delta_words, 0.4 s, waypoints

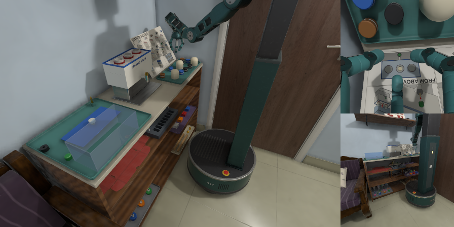R 38 463 1456, -9 99 7, -87 -5 -48, 44, tips 0 -31 152, 26 15 152, -26 15 152. Base. Camera 1362, -1 61 79, 100 2 0

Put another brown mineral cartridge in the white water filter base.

R right 55 down 21 away 40 tipaway 1 cw 28 tipleft 2 open 1t500501500i500500500m501499500 B500500500
